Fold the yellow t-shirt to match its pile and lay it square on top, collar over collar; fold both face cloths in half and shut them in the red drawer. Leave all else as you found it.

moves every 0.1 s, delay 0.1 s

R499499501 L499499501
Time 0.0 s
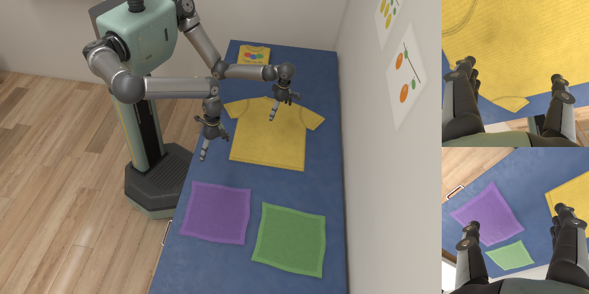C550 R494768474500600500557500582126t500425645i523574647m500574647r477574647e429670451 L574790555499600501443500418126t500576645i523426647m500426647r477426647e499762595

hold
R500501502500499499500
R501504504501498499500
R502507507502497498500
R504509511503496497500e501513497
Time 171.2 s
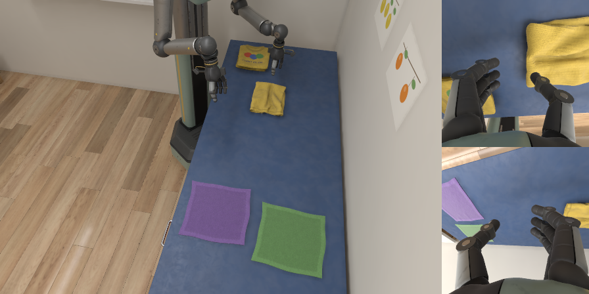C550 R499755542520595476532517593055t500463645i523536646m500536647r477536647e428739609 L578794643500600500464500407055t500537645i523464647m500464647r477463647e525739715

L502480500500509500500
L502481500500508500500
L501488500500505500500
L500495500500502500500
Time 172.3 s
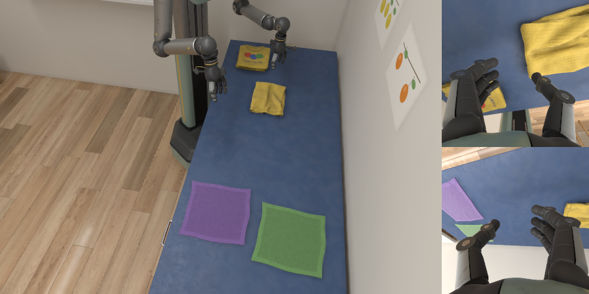C550 R499755542520595476532517593055t500463645i523536646m500536647r477536647e428739609 L579785643500600500451500413058t500539645i523462647m500463647r477463647e528739715

hold
hold
B500499502
B500496507
B500491514
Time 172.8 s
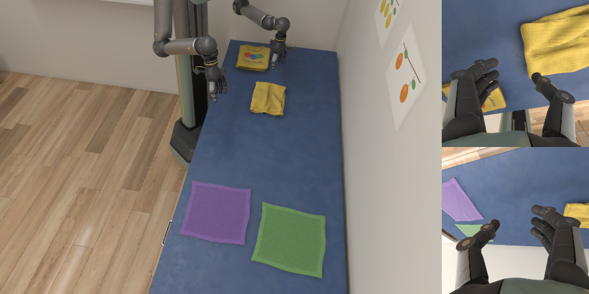C550 R499755542520595476531517594055t500463645i523536646m500536647r477536647e428739609 L579785643500600500451500413058t500539645i523462647m500463647r477463647e528739715

B500486522
B501481529
B501477536
B501473543
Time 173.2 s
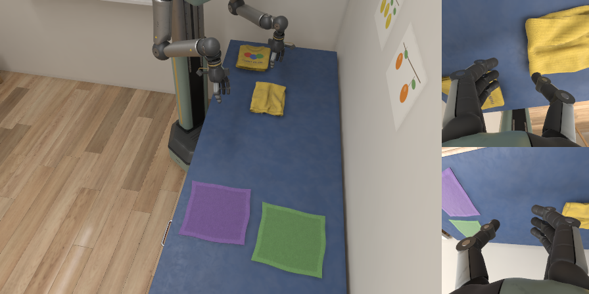C550 R504755540521595478524517596055t500463645i523536646m500536647r477536647e428739602 L576785646500600500458500409058t500539645i523462647m500463647r477463647e521739714

B501469550
B502465555
B503462560
B503460565
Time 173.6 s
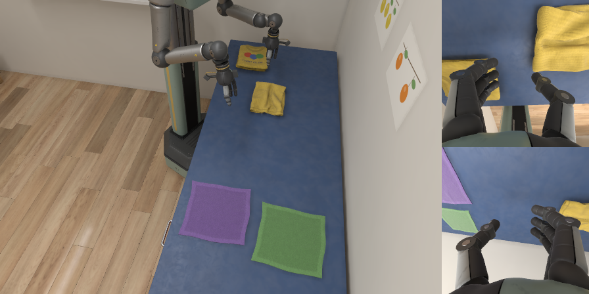C550 R514755536525595481509517598055t500463645i523536646m500536647r477536647e430739587 L569785653500600500473500404058t500539645i523462647m500463647r477463647e505739711

B503457570
B503454574
B504452576
B504450580
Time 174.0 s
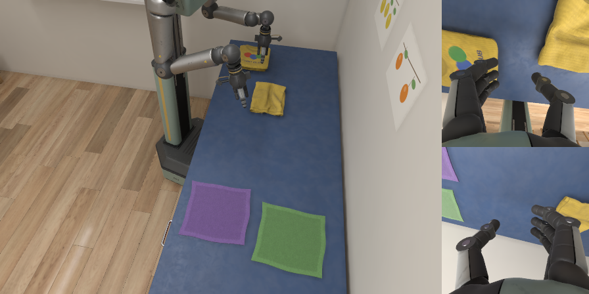C550 R530755534528595487488517598055t500463645i523536646m500536647r477536647e436739566 L558785659500600500494500400058t500539645i523462647m500463647r477463647e483739703

R499499500 B504449583
B504449582
B504449582
B504448583
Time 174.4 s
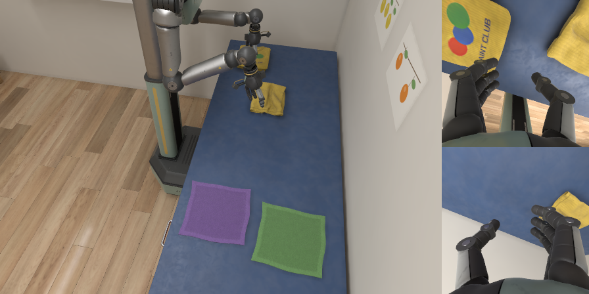C550 R548755535530595495464517592055t500463645i523536646m500536647r477536647e449739543 L544785664500600500519500402058t500539645i523462647m500463647r477463647e461739688

B504449581
B504450580
B504452578
B504453576
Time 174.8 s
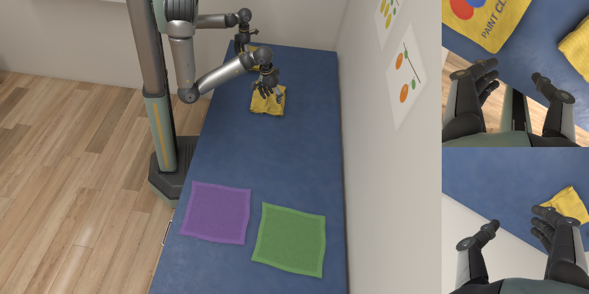C550 R564755541531595502442517580055t500463645i523536646m500536647r477536647e467739524 L529785665500600500543500410058t500539645i523462647m500463647r477463647e442739668

B503455572
B503457568
B503461563
B502464558
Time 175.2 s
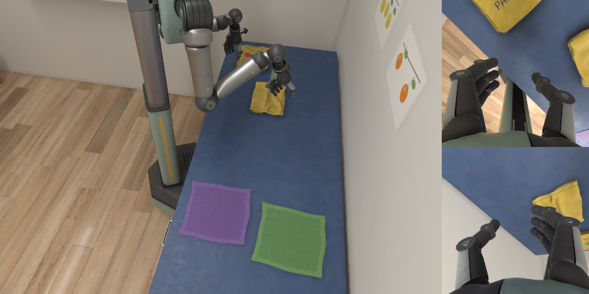C550 R578755549530595509426517566055t500463645i523536646m500536647r477536647e486739512 L517785662500600500561500421058t500539645i523462647m500463647r477463647e431739646

B501468552
B501472545
L498500501 B501476539
B501480532
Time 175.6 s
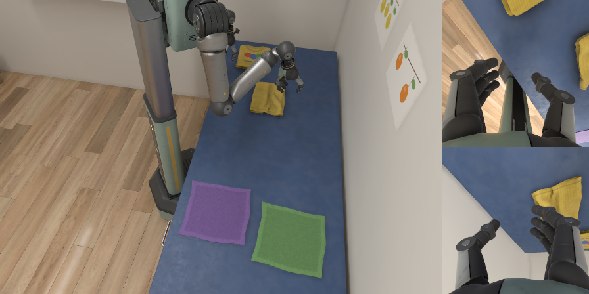C550 R586755557528595513417517554055t500463645i523536646m500536647r477536647e502739506 L508785659500600501572500431058t500539645i523462647m500463647r477463647e425739630

B501485524
B500489517
B500494510
hold
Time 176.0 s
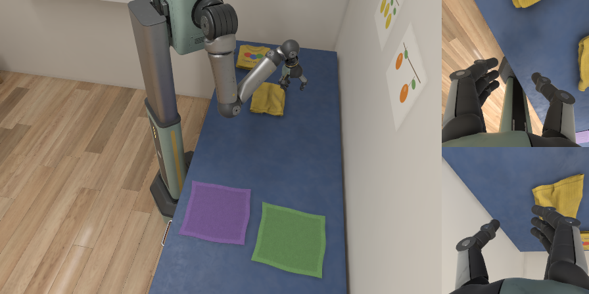C550 R589755561527595515414517548055t500463645i523536646m500536647r477536647e510739504 L505785658500600501577501436058t500539645i523462647m500463647r477463647e424739621

hold
hold
hold
hold
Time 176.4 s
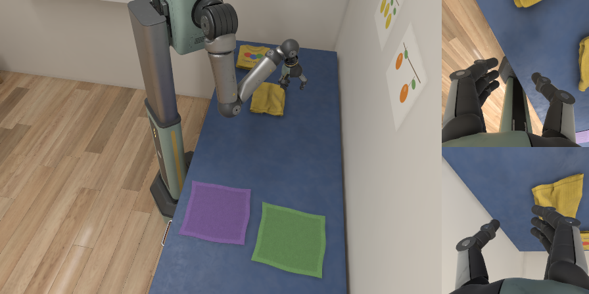C550 R589755561527595515414517548055t500463645i523536646m500536647r477536647e510739504 L504785658500600500577500436058t500539645i523462647m500463647r477463647e424739620

hold
R500499501501504501500 L501498499500504500500
R501499503502509502500 L503497499501509500500
R503499505502515503500 L506495499502514499500
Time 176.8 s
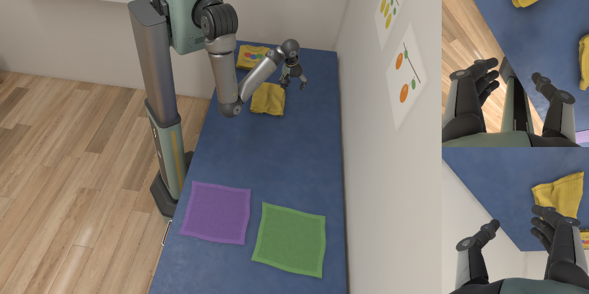C550 R589755562526595515416515551055t500463645i523536646m500536647r477536647e511739504 L505785658500600501574501433058t500539645i523462647m500463647r477463647e424739620

R504499507503519503500 L508494498502518499500
R505499508504522504500 L509493497502521499500
R505499509504524505500t500499500i500501500m500501500r500501500 L510493497502524499500
R505499510504525505500 L510492497502525499500
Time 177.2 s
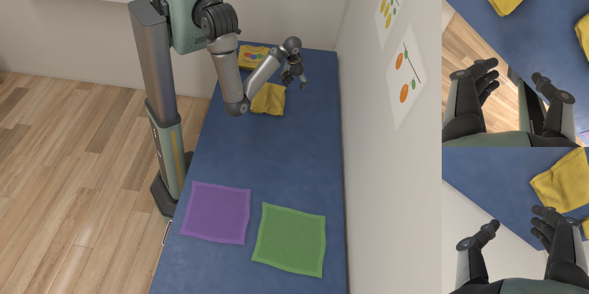C550 R591755565524596512434507574055t500463645i523536646m500536647r477536647e517738504 L509782657501600503553502415058t500539645i523462647m500463647r477463647e425739622

R505499510505525505500 L510492497502525499500
R504499511505525505500 L510492496503524499500
R503499511505525505500i500501500m500501500r500501500e518495507 L510492496503524499500
R503499510504525505500 L510492496502525499500
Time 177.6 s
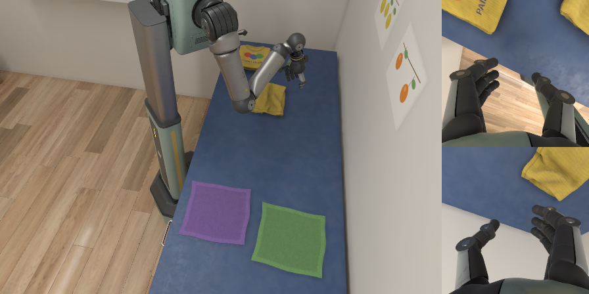C550 R593755570520597511466497594057t500462645i523536646m500536647r477536647e525736507 L514779656504600506518505402058t500539645i523462647m500463647r477463647e428740622

R504499510504525505500 L510493496502524499500
R504499511505525505500 L509493496502524499500
R504499512505525505500t500499500m500501500r500501500 L509492496502524499500
R503499511505525505500 L509492495503525499500
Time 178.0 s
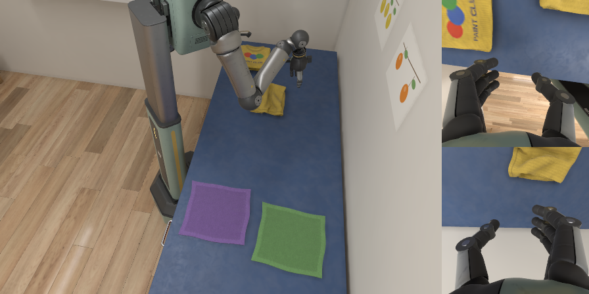C550 R595755575516598511504489599057t500462645i523537646m500537647r477537647e531734510 L518776655507600507480508402058t500539645i523462647m500463647r477463647e432740620

R503498511504525505500e506499514 L509493495503524500500
R502499512504525505500e505499515 L509492495503524500500
R503499512503525504500e505498514 L509492495502524500500
R503499512503525503500e505498512 L509492494502524500500
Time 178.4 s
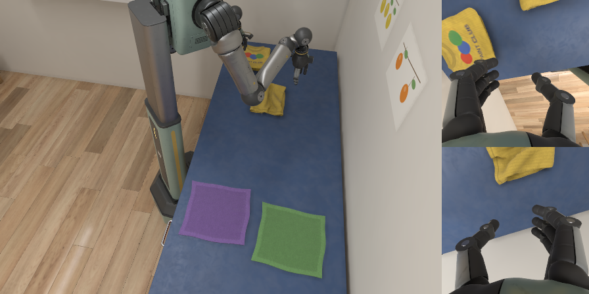C550 R596755580512599512541485590058t500461645i523537646m500537647r477537647e534733516 L523773653510599508446512416058t500539645i523462647m500463647r477463647e435740619

R502499513503526503500e506498512 L509492494503524500500
R501499513502526503500e506497512 L508492494504524501500
R501498514502525503500e506496513 L508492494503524501500
R501499514502525503500e506497513 L509492494503524501500
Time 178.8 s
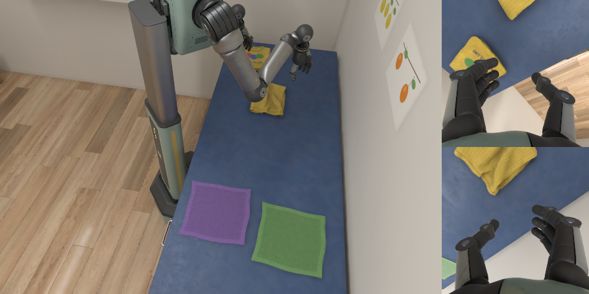C550 R598755586511599511573485567058t500461645i523537646m500537647r477537647e537732521 L527770650511599508419514442058t500539645i523462647m500463647r477463647e440741617

R501498515503526503500e506497513 L509492493503524500500
R500498515503526503500e506496513 L509492493503525500500
R500498515503525503500e506495513 L508492494503524501500
R499499514502525503500e505496513 L508492494503524501500
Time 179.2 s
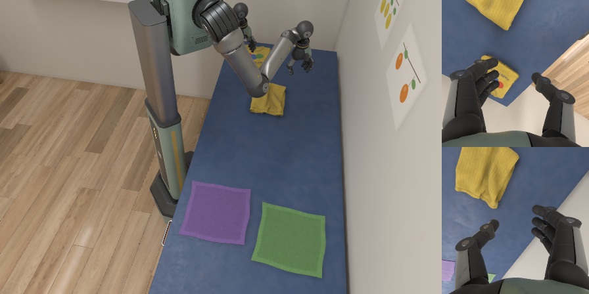C550 R598755592509599511593487533058t500461645i523537646m500537647r477537647e539730526 L532767648513599507404515476058t500539645i523462647m500463647r477463647e445740614

R499498515502526503500 L509492494503524500500
R499499515503526503500 L509493494503524500500
R499499514503526503500 L508493494503524501500
R499498514503526504500 L508493494503525501500
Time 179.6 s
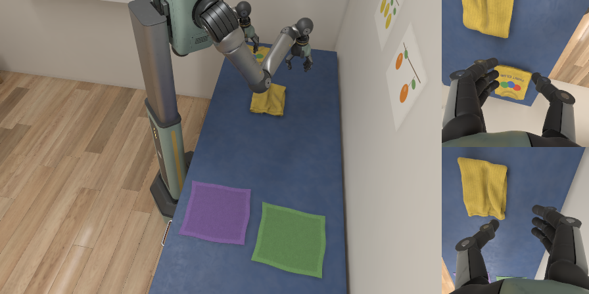C550 R598754599508599512600492494058t500461645i523537646m500537647r477537647e542729531 L536764645515599506402514513058t500539645i523462647m500463647r477463647e450740612

R499498513502525504500 L507494494503524500500e509499501
R498499513501525503500e503495513 L507495495503524500500e505500506
R498499513500525503500e501496514 L506495496503525501500e505500507
R498498512499526503500e501495514 L505495496503525501500e507499503
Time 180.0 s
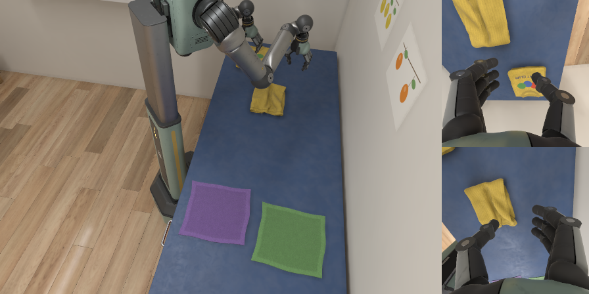C550 R598754605507599512590499457058t500461645i523537646m500537647r477537647e544726536 L540761643515599505413511549058t500539645i523462647m500463647r477463647e454739611

R499498511499526503500e501495514 L504495497502524500500e506499502
R499498510499525503500e501496514 L504496496502524500500e506499503
R498499510499526504500e500496514 L504496496503525500500e506500504
R498499510499526504500e500495514 L505496497503525500500e508499503
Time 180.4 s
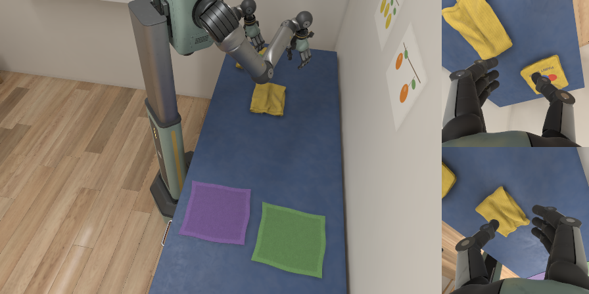C550 R598754610505600508567503426058t500461645i523537646m500537647r477537647e544724541 L543760642516599502437508577058t500539645i523462647m500463647r477463647e456739613

R498498511499525503500e500495514 L506496497502524501500e509498504
R497498512499525503500e499494515 L506496496502524501500e509498506
R495499513499526503500e499494516 L507496495503525500500e510498505
R495499514499526503500e500493517 L509495494503524500500e512498505
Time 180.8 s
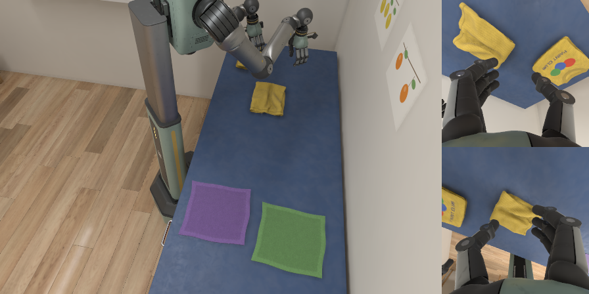C550 R597754615501600505534505406058t500461645i523537646m500537647r477537647e544722547 L546758640515599500470505595058t500539645i523462647m500463647r477463647e459738614

R494498516499525503500e501491518 L511495493502524501500e513498507
R493499518498523503500e501490519 L512496493502522501500e516496508
R492499518498521503500 L514496493502519502500e517496508
R489499519498516502500 L518496492502515503500e522494511
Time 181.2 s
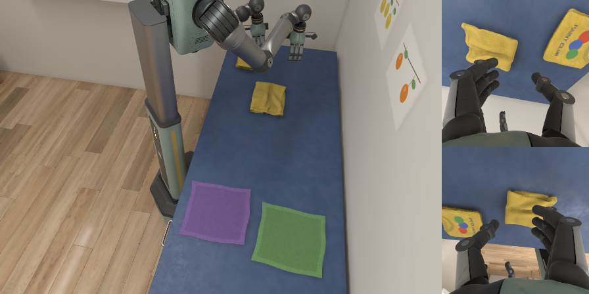C550 R594754622498600503498503400058t500461645i523537646m500537647r477537647e544719554 L551757638513599498504501600058t500539645i523462647m500463647r477463647e464737617

R487498519497511501500 L519497493502510504500e523492513
R490499511 L511498496e515494508
L503499498e506498503
R498499499500500500500 L499499498500500500500
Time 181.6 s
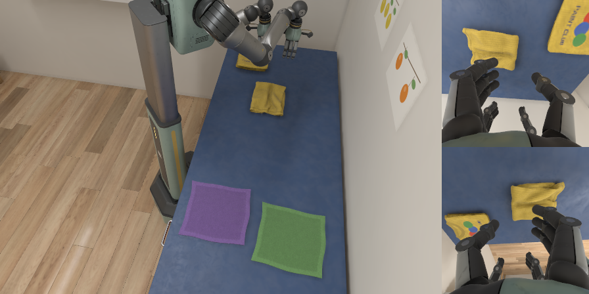C550 R590754629496600501484500401058t500461645i523537646m500537647r477537647e544715560 L558756636508600499516500599058t500539645i523462647m500463647r477463647e471735622

hold
hold
hold
R499502499 L499502500
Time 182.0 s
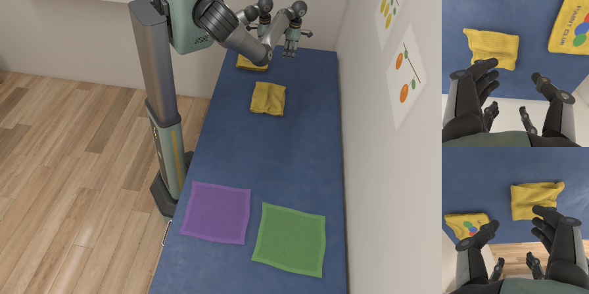C550 R590754629496600501484500401058t500461645i523537646m500537647r477537647e544715560 L557756636508600499516500599058t500539645i523462647m500463647r477463647e472735622

R499507499e499508502 L499507500e501507500
R499513499e500514502 L499513500e502515500
R499517499e500519502 L499518499e502520500
R500521500e499519502 L500521499e501520500
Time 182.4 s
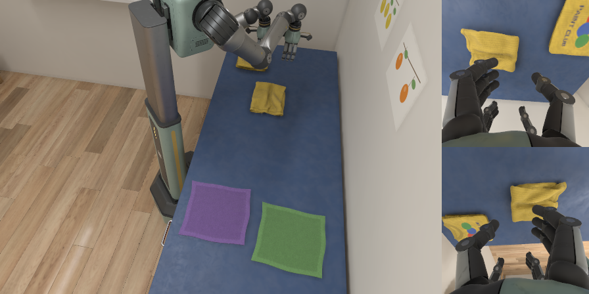C550 R590758629496600501484500401058t500461645i523537646m500537647r477537647e543719560 L557761636508600499516500599058t500539645i523462647m500463647r477463647e471738622

R499526499e497521503 L499526500e499521500
R499524499e498521502 L498524500e499521500
R499519500e500519502 L498520499e501520500
R499518500e501519502 L499519499e502520500
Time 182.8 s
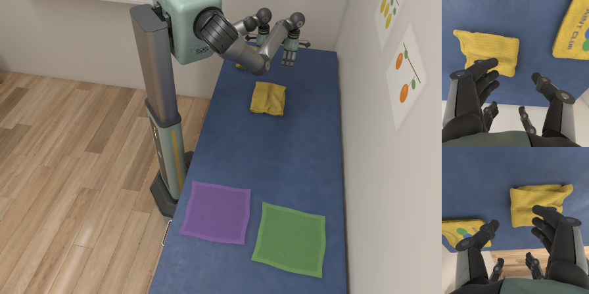C550 R590769629496600501484500401058t500461645i523537646m500537647r477537647e542728560 L557771636508600499516500599058t500539645i523462647m500463647r477463647e471748622

R498520499e500520502 L499520499e502521500
R499520499e500520502 L500520500e501521500
R499520499e500520502 L500521500e501520500
R499520499e500519502 L499520499e501520500
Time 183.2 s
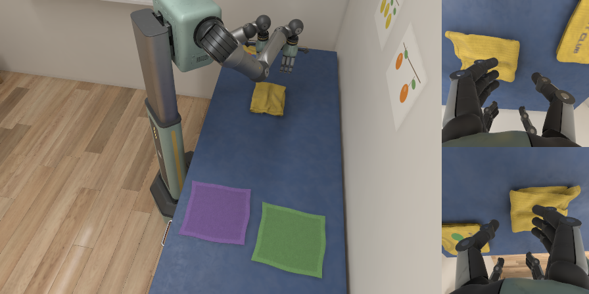C550 R590778629496600501484500401058t500461645i523537646m500537647r477537647e543738561 L558780636508600499516500599058t500539645i523462647m500463647r477463647e471757621

R499520499e500520502 L498520499e500521501
R499519499e500519502 L499519500e501520501
R499519500e500519502 L499519500e501519500
R499519499e500519502 L499519499e502520500
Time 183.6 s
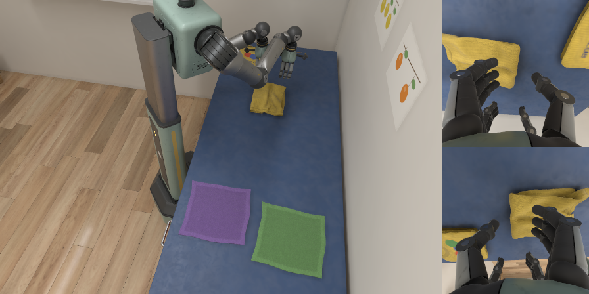C550 R590787629496600501484500401058t500461645i523537646m500537647r477537647e543747561 L557790636508600499516500599058t500539645i523462647m500463647r477463647e471766622

R499518499e500519502 L499519499e501520500
R499518499e500519502 L500518499e502520500
R499519500e500519502 L500519499e502520500
R499518500e501519502 L499519500e501520500
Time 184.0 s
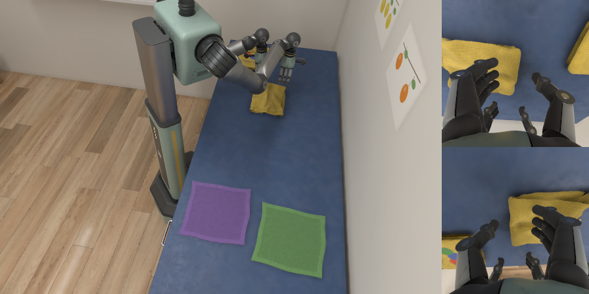C550 R590796629496600501484500401058t500461645i523537646m500537647r477537647e543756561 L557798636508600499516500599058t500539645i523462647m500463647r477463647e471775622

R499516499e502519501 L499516500e502520500
R499511499e502515501 L499511500e503516501
R500505499e501507501 L499505499e502508501
hold
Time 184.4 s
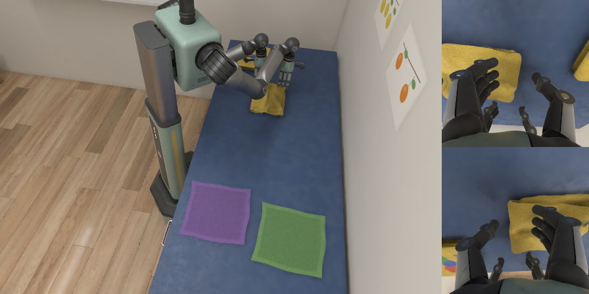C550 R590802629496600501484500401058t500461645i523537646m500537647r477537647e543764560 L557805636508600498516500599058t500539645i523462647m500463647r477463647e472783622

hold
hold
L500500500
hold
